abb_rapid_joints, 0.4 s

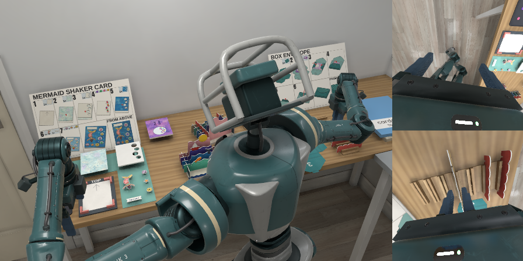R joints -52 59 73 66 67 -98 -113, 106 -753 71, 0 1 -100, -86 51 1, 20. L joints 129 84 -97 119 110 -115 88, 310 379 300, 1 0 -100, 75 -66 1, 110. Torso joints 407. Base. Camera -359 584 1005, 57 -56 -60, -72 -69 -4
T_ROB_R: MoveAbsJ [-51.8,59.3,73.0,65.9,66.7,-97.8,-112.6], vmax, fine, tool0;
T_ROB_R: g_MoveTo 20.1;
T_ROB_L: MoveAbsJ [129.1,84.3,-96.7,119.5,110.3,-115.3,88.3], vmax, fine, tool0;
T_ROB_L: g_MoveTo 110.0;
Set_torso [406.9];
Set_base [0.0,0.0,0.0];

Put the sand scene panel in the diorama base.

T_ROB_R: MoveAbsJ [-51.5,59.2,71.8,65.7,66.6,-96.8,-112.4], vmax, fine, tool0;
Set_base [-0.1,0.1,0.0];
